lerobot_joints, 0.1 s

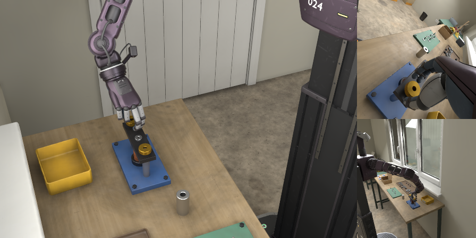R joints 62 68 -111 77 -35 42 67, 366 -335 113, 0 0 -100, 16 99 0, 38, tips 12 14 105, 20 65 105, 5 65 106, -9 34 55, -18 33 50. Torso joints 872. Base. Camera 929 442 939, -51 -55 -65, -73 68 0
{"j1.pos": 62.0, "j2.pos": 67.9, "j3.pos": -111.5, "j4.pos": 77.3, "j5.pos": -34.6, "j6.pos": 42.3, "j7.pos": 67.4, "grip.pos": 47, "thumb_x.pos": 12.2, "thumb_y.pos": 14.3, "thumb_z.pos": 104.9, "index_x.pos": 20.2, "index_y.pos": 64.8, "index_z.pos": 105.4, "middle_x.pos": 5.5, "middle_y.pos": 65.0, "middle_z.pos": 105.6, "ring_x.pos": -8.7, "ring_y.pos": 34.1, "ring_z.pos": 55.1, "little_x.pos": -18.1, "little_y.pos": 32.9, "little_z.pos": 49.8, "t1.pos": 871.6, "forward.pos": 0.0, "left.pos": 0.0, "turn_left.pos": 0.0}

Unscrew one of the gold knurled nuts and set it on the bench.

{"j1.pos": 59.5, "j2.pos": 74.4, "j3.pos": -112.1, "j4.pos": 89.7, "j5.pos": -29.1, "j6.pos": 18.2, "j7.pos": 82.5, "grip.pos": 47, "thumb_x.pos": 12.3, "thumb_y.pos": 14.3, "thumb_z.pos": 104.9, "index_x.pos": 20.1, "index_y.pos": 65.1, "index_z.pos": 105.4, "middle_x.pos": 5.5, "middle_y.pos": 65.4, "middle_z.pos": 105.4, "ring_x.pos": -8.7, "ring_y.pos": 34.2, "ring_z.pos": 55.2, "little_x.pos": -17.5, "little_y.pos": 33.0, "little_z.pos": 49.0, "t1.pos": 871.6, "forward.pos": 0.0, "left.pos": 0.0, "turn_left.pos": 0.0}
